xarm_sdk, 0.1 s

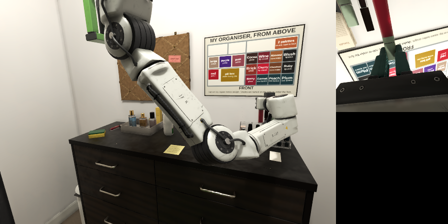R 824 -363 212, 97 24 -11, -24 97 0, 18. Base. Camera -86 -313 361, 88 43 -22, 43 -90 -5
arm.set_servo_cartesian([824.0, -362.8, 212.3, 179.0, 83.7, -167.3])
arm.set_gripper_position(161)
base.move(0.0, 0.0, 0.0)

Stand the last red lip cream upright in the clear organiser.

arm.set_servo_cartesian([836.4, -405.9, 190.9, 191.0, 88.9, -165.3])
arm.set_gripper_position(99)
base.move(-0.1, -0.2, 0.0)
